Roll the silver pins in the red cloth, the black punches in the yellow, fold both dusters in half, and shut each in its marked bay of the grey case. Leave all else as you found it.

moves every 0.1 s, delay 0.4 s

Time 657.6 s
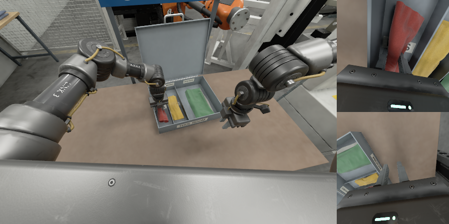C558 R563619305500600500510500401024e618525309 L486665355500600500596500527029e442558333 E502558

L500502500499500500490
L500502500
L501502500500500500500
hold
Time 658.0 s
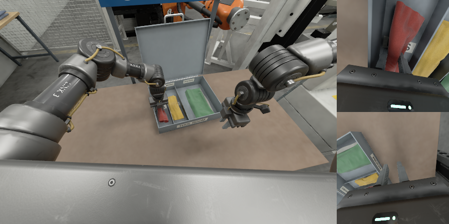C558 R563619305500600500510500401024e618525309 L486665355500600500596500527029e442558333 E502558

hold
L498506499499500501490
L498506499499500500490
L497508499500500501491
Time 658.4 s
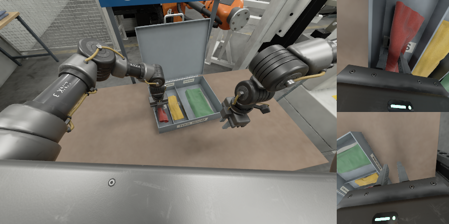C558 R563619305500600500510500401024e618525309 L487664355501600500596499527023e442558333 E502558

L497509499500500501514
L498509499
L498509500499500501519
L500508501
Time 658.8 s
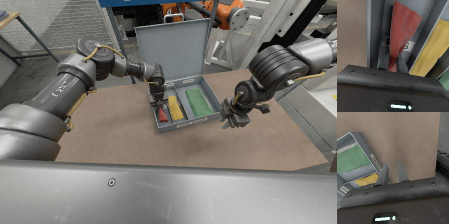C558 R563619305500600500510500401024e618525309 L487664355501600500596499527018e441558333 E502558

L502500501500500500505
L503498499
L503499500500500500505
L503500501
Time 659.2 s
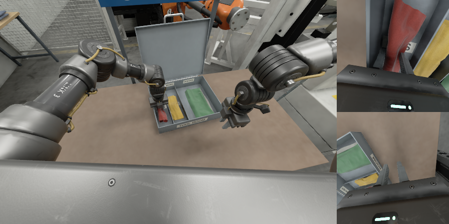C558 R563619305500600500510500401024e618525308 L486666354500600500596500527037e443559332 E502558

L502500501500500500505
L503500501
L503499501500500500503
L503498500
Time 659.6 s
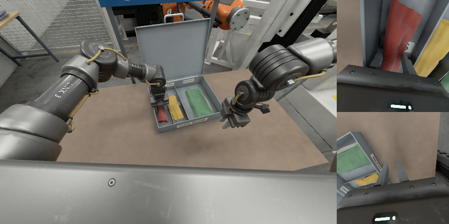C558 R563619305500600500510500401024e618525309 L488666355500600500596500527047e443559333 E502558

L502497500
L500495500
L499493500
L499489500
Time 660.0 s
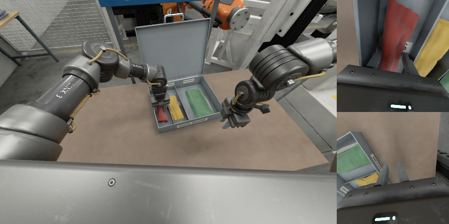C558 R563619305500600500510500401024e618525309 L489666355500600500596500527055e445559333 E502558

L500485500
L500480500
L499476500e497479502
L498469500
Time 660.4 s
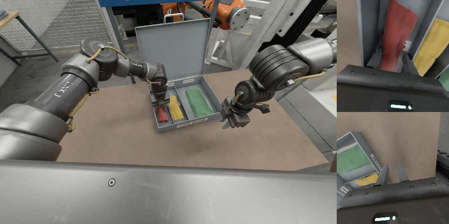C558 R563619305500600500510500401024e618525309 L489663355500600500596500527055e444557333 E502558

L498465499
L497461498
L496462498
L497475499
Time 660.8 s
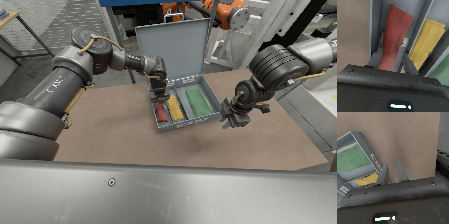C558 R563619305500600500510500401024e618525309 L488653355500600500596500527055e442549333 E502558

hold
L500500500
hold
hold
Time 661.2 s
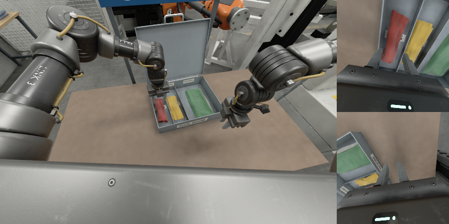C558 R563619305500600500510500401024e618525309 L487638355500600500596500527055e438538333 E502558

hold
R491490517505499501500 L489495497500497500500
R482482534509499502500 L479491495500493500500
R477477542511499502500 L473489494500491500500
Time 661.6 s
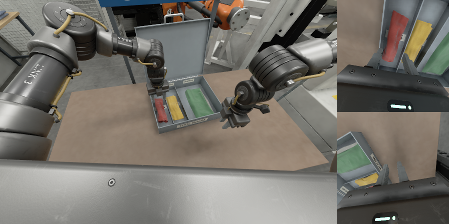C558 R563619305500600500510500401024e618525309 L487638355500600500596500527055e438538333 E502558

R477477542511499502500 L473490494500491500500
R478477542512498502500 L474489494500491500500
R479478541512498502500e484486503 L475490493500491501500e475489495
R479478541512499502500e484486503 L475491491500492501500
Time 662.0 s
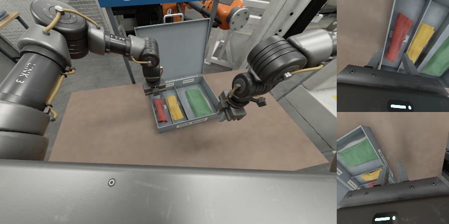C558 R557613317498599510511510401024e614521310 L480635353500600500594500535055e430536332 E502558

R479477541512499502500e485489503 L475492490500492500500
R478476541512498502500e487491503 L474494489500492500500
R479476541512498502500e488492503 L474495488500493500500
R480474542513499503500 L475496486499493500500
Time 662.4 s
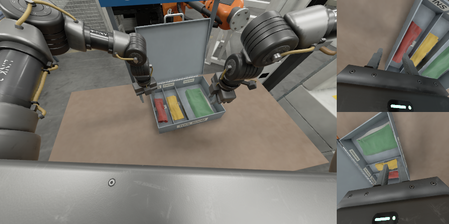C558 R548604334495596526513527404024e607515311 L469631350500600500589500546055e419532330 E502558

R480473542515499503500 L477497485499494500500
R480473541516498503500 L477498484500494500500
R481473540516498503500 L477498484500494500500
R481472540516498503500 L476498483500494501500
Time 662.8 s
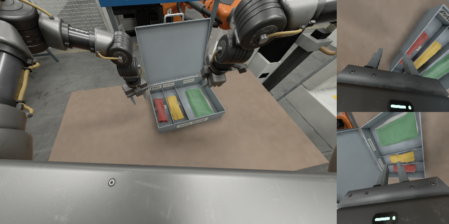C558 R539594352491590542514543411024e602512312 L459629345500600500583500556055e408530327 E502558

R481471540516498503500e490496502 L477499484500494501500
R481471540516498503500 L477499484499494500500
R480471540516498504500 L477499483499494500500
R481472539516498504500 L477499483500495500500
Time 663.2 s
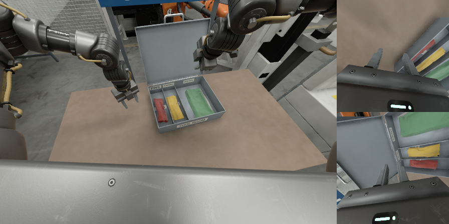C558 R531582369486578561514562423024e597511314 L449628338500600501578500563055e397530323 E502558

R482473540516498503500 L477499484500495500500
R484476540514499503500e488505506 L477498484500494500500e477497484
R485480539512499502500 L477498484500494500500
R487485535509499502500 L477499483500494500500
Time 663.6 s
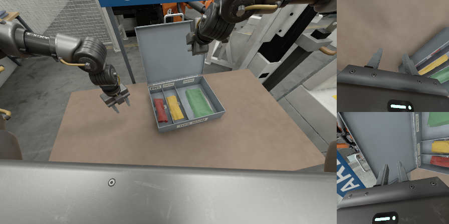C558 R523570386481562576513578439024e593511316 L439628331500600500572500569055e387530318 E502558

R490489533507499502500 L477499483499494500500
R491490534506499501500 L476499483499494500500
R492492533506499501500 L477499484500494500500
R491493533506499501500e484509506 L477499484500494501500
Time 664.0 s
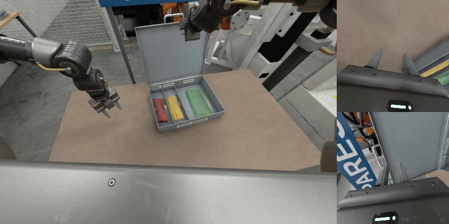C558 R516561403478548585511588453024e588514319 L429627325500600501566500575055e377530310 E502558

R492493531506499501500e483508506 L479499484500495501500
R495496520 L487499490500497500500
hold
hold
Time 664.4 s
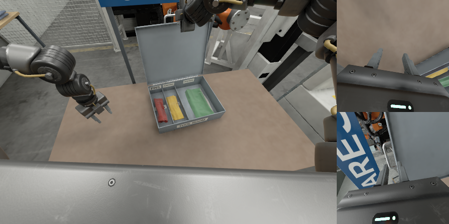C558 R512557417476541588511591461024e581518322 L419627318500600500559500581055e367531301 E502558

L501499500
hold
hold
R498500499
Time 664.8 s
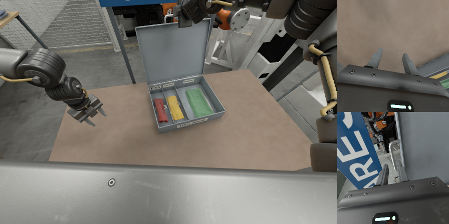C558 R511556422476538589511593464024e578519323 L416627315500600500557500582055e364532298 E502558

L499500500
L499500500
hold
hold
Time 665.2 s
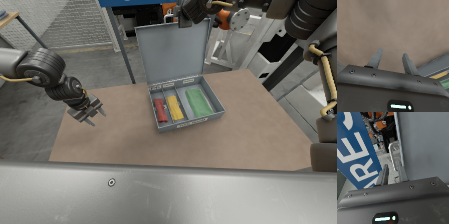C558 R511556422475538589510593464024e578519323 L416626315500600500557500582055e364532298 E502558

R500500500
R499502504
R497505511500500501500
R496507515
R496507516
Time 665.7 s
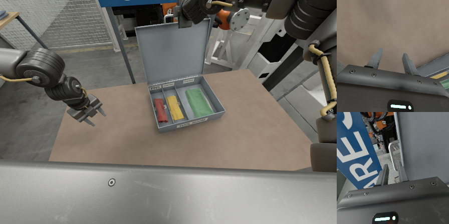C558 R511556422475538589510593464024e578519323 L415626315500600500557500582055e363532297 E502558

R496506515
R496505513
R496504512
R497504511501500500500
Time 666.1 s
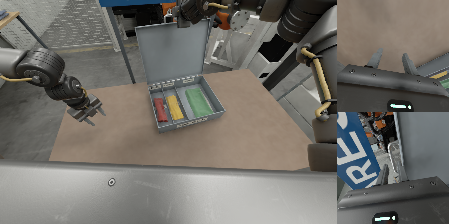C558 R510558427475538589510593464024e574523324 L415626315500600500557500582055e363532297 E502558

R498504509
R498503508
R498502506
R499502504
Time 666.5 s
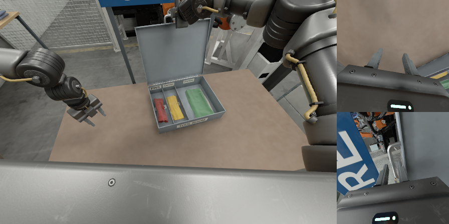C558 R508561432475538589510593464024e568527326 L415626315500600500557500582055e363532297 E502558

hold
hold
hold
R500499500500500500490
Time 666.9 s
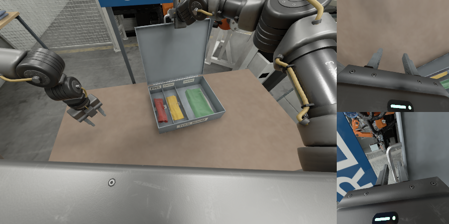C558 R507562436475537589510593464024e565529326 L415626315500600500557500582055e363532297 E502558

hold
R500500500
hold
R501500500500500500494
hold
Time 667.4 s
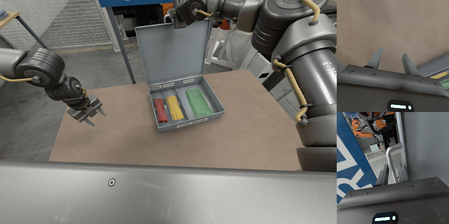C558 R507562436475537589510593464019e565529326 L415626315500600500557500582055e363532297 E502558

R500499500500500500497
hold
hold
hold
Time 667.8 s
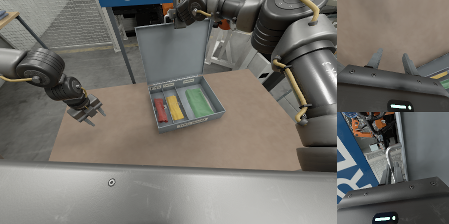C558 R507562436475537589509593464010e565529326 L415626315500600500557500582055e363532297 E502558

hold
R502497496500500499500
R503495491499500499500
R505494486498500498500
R506493482498500498500
R507493479497500498500e515483494
R507493475496500498500e516481493
R509494471495500498500e518481492
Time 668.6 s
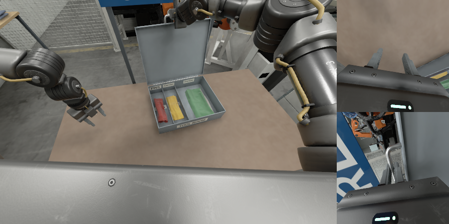C558 R508562433475539589510592463010e568527325 L415627315500600500557500582055e364532297 E502558

R509495468495500497500e519482491
R511494464492500496500e516481491
R511497462490500496500e513479490
R511499462489500496500
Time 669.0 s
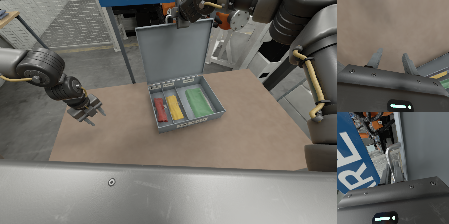C558 R510560424476544587511590458010e575520323 L415627315500600500557500582055e363532297 E502558

R511500462489499496500
R511502461488499495500
R511504461487500495500
R511506462487500495500
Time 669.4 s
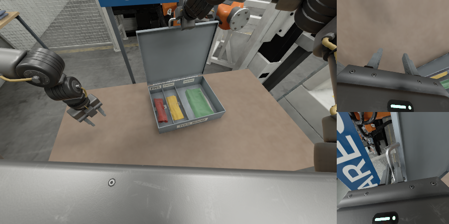C558 R514559410478555581514584447010e582513319 L415626315500600500557500582055e363532297 E502558

R511508462488500496500e506488493
R511510462488500496500e506490493
R511513463488500496500e505492494
R510515464488499496500e506496496
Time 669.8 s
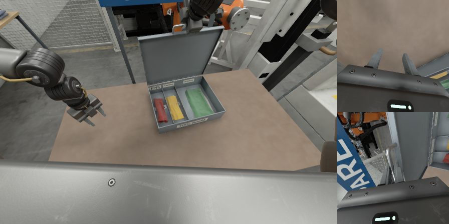C558 R519561394481569570518572433010e586507316 L415626315500600500557500582055e363532297 E502558

R510516466489500497500e506498497
R510518466490500497500e506496496
R509519467490500497500e504492494
R509521467489500497500e503494495
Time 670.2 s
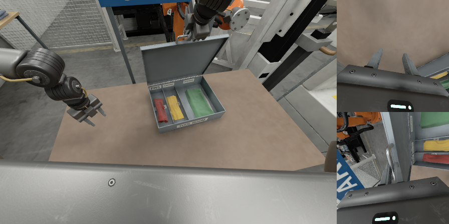C558 R523565379484580557521560423010e589504314 L415626315500600500557500582055e363532297 E502558

R509522468489500497500e504499498
R509523469490500497500e504504501
R508525470491500498500e505507503
R508527471492500498500e506510504
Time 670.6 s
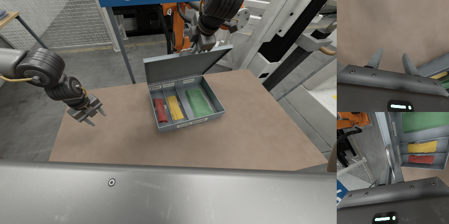C558 R527573365488588546524548415010e592502311 L415626315500600500557500582055e363532297 E502558

R508528473494500499500e505511504
R507528474495500499500
R507529476495500499500
R507530477495500499500
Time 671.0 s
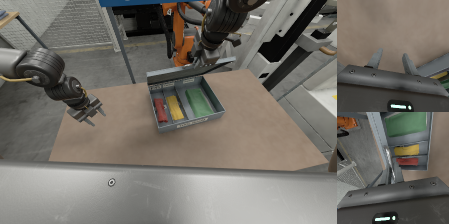C558 R531582352491594534525535410010e594505312 L415626315500600500557500582055e363532297 E502558

R506531478495501499500
R506532479495501499500
R506532481496501499500
R505533482496501500500
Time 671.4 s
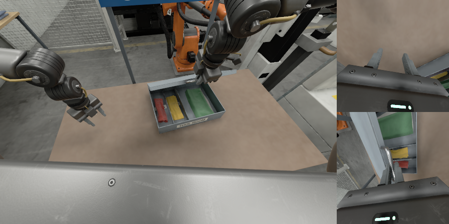C558 R534594341493596528527529408010e596510314 L415626315500600500557500582055e363532297 E502558

R505534483497501500500e499521508
R504533485498501500500
R504532488498501500500
R503530490
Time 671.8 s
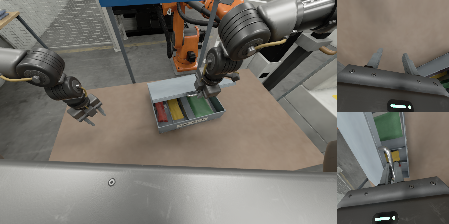C558 R536607332495597523527524407010e596518318 L415626315500600500557500582055e363532297 E502558

R503529491498501500500
R503527493
R502526494
R502523496
